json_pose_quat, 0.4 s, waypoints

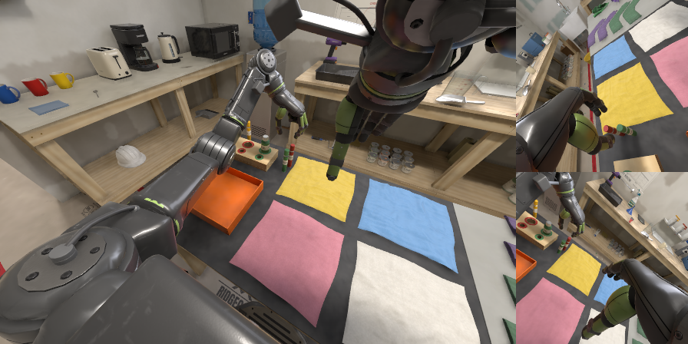R 360 33 343, 0 0 -100, 100 0 0, 96, tips 15 -12 123, 21 106 124, 4 106 125, -13 107 122, -28 104 102. L 605 207 190, 0 0 -100, -21 98 0, 42, tips 15 -18 125, 24 -75 125, 6 -75 125, -10 -40 66, -22 -39 59. Base. Head 30 45. Camera 94 41 520, 62 35 -71, 49 -87 0
{"right": {"position": [0.360, 0.033, 0.343], "rotation": [0.000, -0.707, -0.707, 0.001], "gripper": 0.096, "thumb": [0.015, -0.012, 0.123], "index": [0.021, 0.106, 0.124], "middle": [0.004, 0.106, 0.125], "ring": [-0.013, 0.107, 0.122], "little": [-0.028, 0.104, 0.102]}, "left": {"position": [0.605, 0.207, 0.190], "rotation": [0.002, -0.106, 0.994, 0.001], "gripper": 0.042, "thumb": [0.015, -0.018, 0.125], "index": [0.024, -0.075, 0.125], "middle": [0.006, -0.075, 0.125], "ring": [-0.010, -0.040, 0.066], "little": [-0.022, -0.039, 0.059]}, "base": [0.000, 0.000, 0.000], "head": [0.515, 0.783]}

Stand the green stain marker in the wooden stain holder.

{"left": {"position": [0.606, 0.204, 0.101], "rotation": [-0.001, -0.110, 0.994, 0.002], "middle": [0.006, -0.076, 0.125], "ring": [-0.010, -0.041, 0.066], "little": [-0.021, -0.039, 0.059]}}
